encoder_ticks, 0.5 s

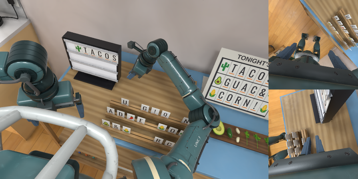R joints 72 54 -51 87 91 -90 -28, 545 -279 215, 24 39 -89, 85 -52 0, 16. L joints 131 15 -83 101 -48 97 -89, 288 -7 380, 0 0 -100, 0 -100 0, 110. Torso joints 420. Base. Camera 15 -124 832, 57 -19 -80, -24 -97 7
2867,2658,1468,3042,3080,1025,1727,16,3534,2217,1099,3194,1504,3157,1038,110,420,0,0,2048

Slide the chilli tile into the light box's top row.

2684,2881,1507,3354,3131,1167,1809,16,3534,2216,1099,3194,1504,3157,1038,110,420,0,0,2048
